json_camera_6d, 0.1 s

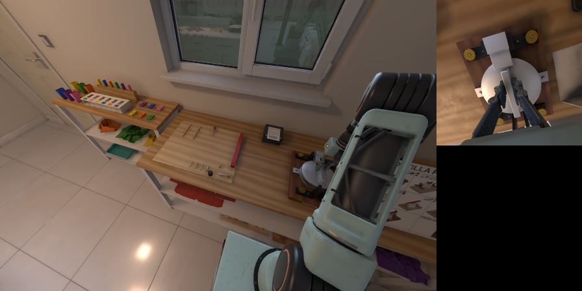R 526 115 745, -1 66 75, 93 28 -24, 15. Base. Camera 730, 0 -66 -75
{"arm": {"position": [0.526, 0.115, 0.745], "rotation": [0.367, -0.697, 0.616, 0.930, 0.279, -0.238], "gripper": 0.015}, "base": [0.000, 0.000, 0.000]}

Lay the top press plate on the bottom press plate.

{"arm": {"position": [0.526, 0.121, 0.750], "rotation": [0.367, -0.700, 0.613, 0.930, 0.280, -0.238], "gripper": 0.000}, "base": [0.000, 0.000, 0.000]}
